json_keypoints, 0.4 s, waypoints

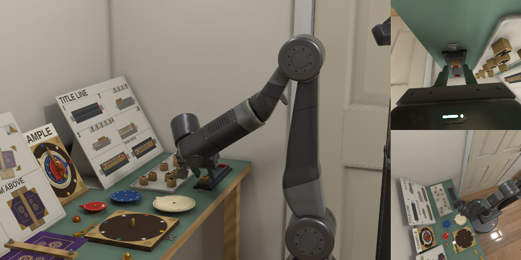R 382 -201 41, -6 -67 -74, 100 -9 0, 36. Base. Camera -9 1354 584, 25 -94 -25, -97 -26 0
{"arm": {"points": [388.5, -120.7, 129.8, 353.9, -198.3, 40.7, 409.3, -203.4, 40.9]}, "base": [0.0, 0.0, 0.000]}

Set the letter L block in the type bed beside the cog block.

{"arm": {"points": [398.0, -130.8, 154.4, 370.5, -211.0, 65.0, 426.2, -211.0, 65.3]}}
